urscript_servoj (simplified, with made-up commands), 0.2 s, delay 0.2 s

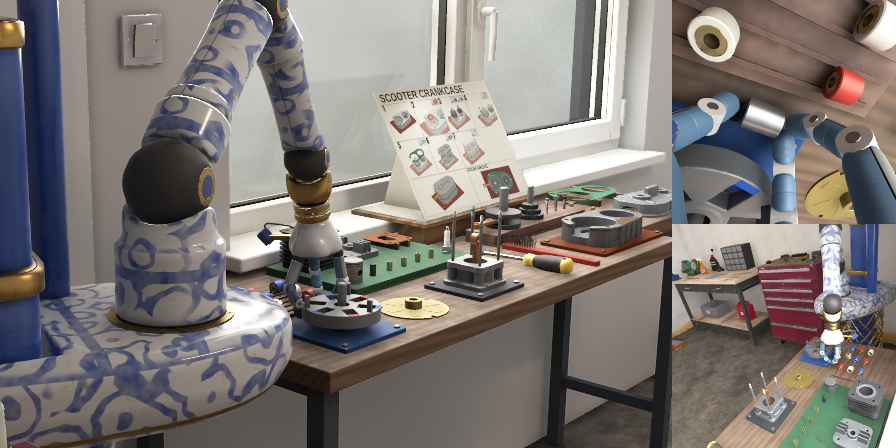R joints -45 45 -1 103 -7 26 35, 429 333 17, 13 4 -99, 96 26 14, 28, tips 0 -46 147, 9 5 146, -8 4 146. Torso joints 494. Base. Camera -354 -1316 567, 43 88 -22, 90 -44 1
servoj([-0.7782, 0.7795, -0.0150, 1.7974, -0.1229, 0.4475, 0.6151])
rq_move(205)
set_thumb([0.000, -0.046, 0.147])
set_index([0.009, 0.005, 0.146])
set_middle([-0.008, 0.004, 0.146])
set_torso([0.494])
set_base([0.000, 0.000, 0.0000])

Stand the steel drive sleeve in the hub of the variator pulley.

servoj([-0.7781, 0.7831, -0.0151, 1.7973, -0.1231, 0.4429, 0.6148])
rq_move(217)
set_thumb([0.000, -0.037, 0.147])
set_index([0.005, 0.003, 0.145])
set_middle([-0.005, 0.003, 0.145])
set_base([0.000, 0.000, 0.0001])
